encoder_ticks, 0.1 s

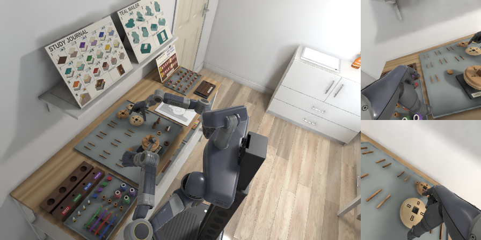R joints 63 73 -78 81 67 -60 23, 596 -335 55, 3 18 -98, 100 -7 1, 71, tips 15 -12 123, 16 104 124, 6 43 74, -10 40 66, -21 39 59. L joints 57 97 -69 124 78 -74 78, 422 101 197, 0 -34 -94, -100 1 0, 59, tips 15 3 124, 15 -97 126, 6 -44 74, -10 -41 66, -21 -40 59. Torso joints 476. Base. Camera 106 822 1321, 12 -70 -70, -94 -31 15
2762,2880,1159,2970,2807,1368,2314,71,15,-12,123,16,104,124,6,43,74,-10,40,66,-21,39,59,2695,3155,1261,3461,2940,1212,2936,59,15,3,124,15,-97,126,6,-44,74,-10,-41,66,-21,-40,59,476,0,0,2048

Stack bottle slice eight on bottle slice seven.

2761,2871,1155,2967,2799,1375,2313,71,15,-12,123,16,106,124,6,43,74,-10,41,65,-21,39,59,2695,3155,1261,3461,2940,1212,2936,59,15,4,125,15,-97,126,6,-44,74,-10,-40,65,-21,-40,59,476,0,0,2048
